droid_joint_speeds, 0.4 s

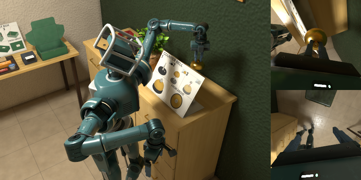R joints 141 62 -122 106 -65 98 -140, 399 -318 281, 0 0 -100, 0 -100 0, 110. L joints 10 125 0 95 -55 96 118, 339 480 338, 1 0 -100, 91 42 1, 20. Torso joints 496. Base. Camera 675 -973 1223, -38 69 -61, 89 46 -3

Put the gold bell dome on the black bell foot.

[0.00, 0.00, 0.00, 0.00, 0.00, 0.00, 0.00, 0.00, 0.18, 0.13, 0.31, 0.76, 0.32, -0.11, 0.37, 1.00, -0.001, 0.000, 0.000, 0.000]
